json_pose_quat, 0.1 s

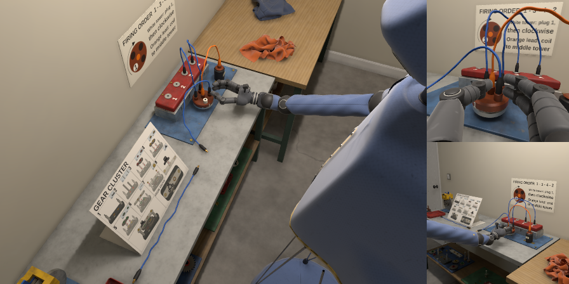R 900 -277 886, 83 55 7, 55 -84 3, 21, tips 0 -22 177, 15 21 178, -15 21 178. Base. Camera 2 592 2148, 43 -41 -80, -69 -72 -1
{"arm": {"position": [0.900, -0.277, 0.886], "rotation": [0.200, -0.649, -0.203, -0.705], "gripper": 0.021, "thumb": [0.000, -0.022, 0.177], "index": [0.015, 0.021, 0.178], "middle": [-0.015, 0.021, 0.178]}, "base": [0.000, 0.000, 0.000]}

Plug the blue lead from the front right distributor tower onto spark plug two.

{"arm": {"position": [0.875, -0.268, 0.887], "rotation": [0.156, -0.680, -0.177, -0.694]}}
